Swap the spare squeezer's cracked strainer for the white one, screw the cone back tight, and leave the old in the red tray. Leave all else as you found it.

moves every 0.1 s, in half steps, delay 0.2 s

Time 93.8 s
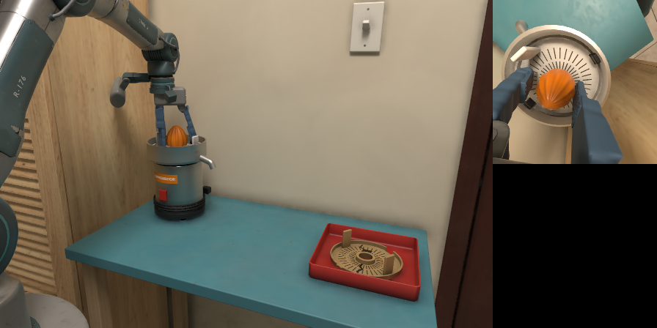C516 R444560497500600500402500482066e422470407

R516496472500396500500
R518496476500392500500
R522498481498392499500
R526498486499392497500
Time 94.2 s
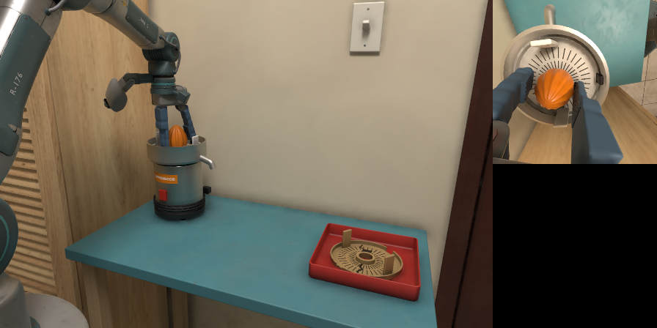C516 R446560493500600501430500429066e422468404

R528498490499392497500
R529498495499392497500
R529498502498394499500
R528498508498394499500
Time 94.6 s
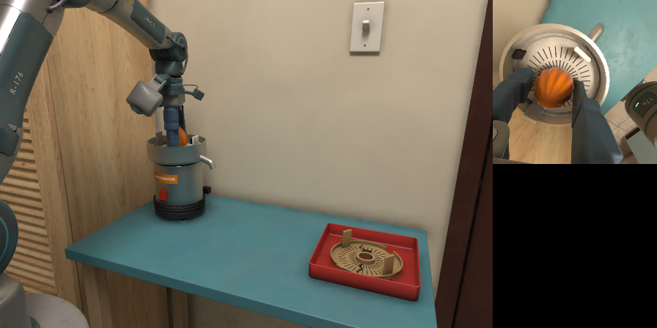C516 R452560490500600500502500400066e424468402

R523498512501392498500
R518496516501400498500
R509496513501436498500
R498498506501476498460
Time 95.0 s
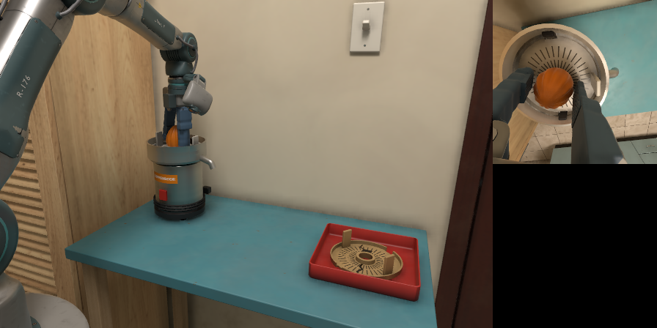C516 R457560493499600500573501431066e427470405

R494496501501498498460
R497496498500502500460
R501498498500502500460
R500498496500508500490
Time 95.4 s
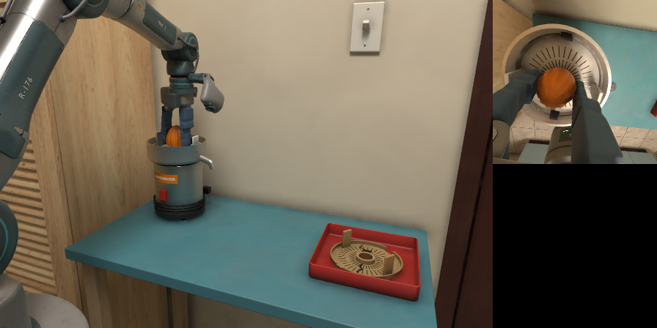C516 R457560495500600500584500446055e428471406

R495498490500546500490
R487498482500586500490
R480498483500606500500
R478500486500608500500
